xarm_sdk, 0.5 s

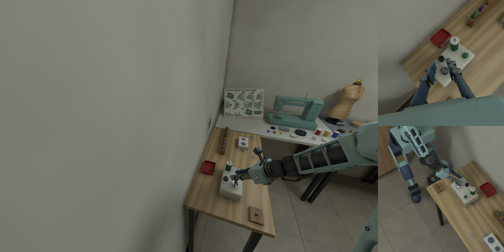R 525 92 139, 34 55 -76, 85 -53 0, 34. Camera 5 164 703, 81 28 -52, 32 -95 0
arm.set_servo_cartesian([524.7, 91.8, 138.8, -179.9, -40.4, 57.7])
arm.set_gripper_position(208)

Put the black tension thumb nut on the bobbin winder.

arm.set_servo_cartesian([543.0, 123.9, 140.1, -180.7, -19.9, 61.0])
arm.set_gripper_position(216)
